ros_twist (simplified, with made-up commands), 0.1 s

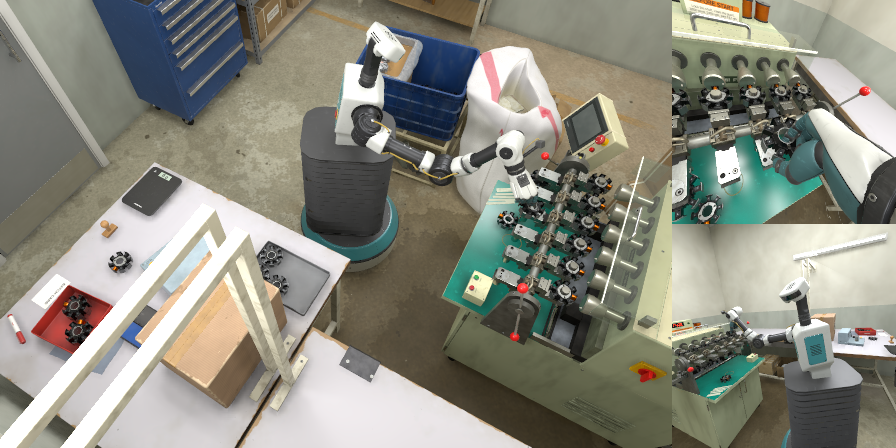R 634 -463 1091, 30 10 -95, 36 -93 2, 12, tips 14 29 124, 15 67 125, 6 45 63, -10 43 56, -22 42 51. Base. Camera 18 -1462 2469, -3 53 -85, 100 6 0

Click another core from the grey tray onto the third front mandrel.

twist: {linear: {x: 0.044, y: 0.143, z: -0.147}, angular: {x: -0.05, y: -0.05, z: -0.05}}
gripper: {position: 0.000}
thumb: {thumb_x: 0.000, thumb_y: 0.000, thumb_z: 0.000}
index: {index_x: 0.000, index_y: 0.000, index_z: 0.000}
middle: {middle_x: 0.000, middle_y: 0.000, middle_z: 0.000}
ring: {ring_x: 0.000, ring_y: 0.000, ring_z: 0.000}
little: {little_x: 0.000, little_y: 0.000, little_z: 0.000}
cmd_vel: {linear: {x: 0.000, y: 0.000}, angular: {z: 0.00}}
